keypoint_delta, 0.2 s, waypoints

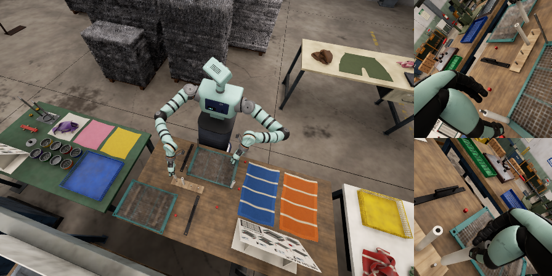R -204 1110 414, 0 100 0, -10 0 -100, 6, tips 13 29 104, 18 45 104, 2 52 105. L 214 1051 484, 0 100 0, 61 0 79, 46, tips 12 -10 105, 18 -69 105, 3 -68 105. Base. Camera 2125, 2 85 53, 100 -2 0

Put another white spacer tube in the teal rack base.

R502462502499501494501501507t502515494i499493498m501492497 L500500499504501504498501497t500500500i500499500m500499500 B500500500
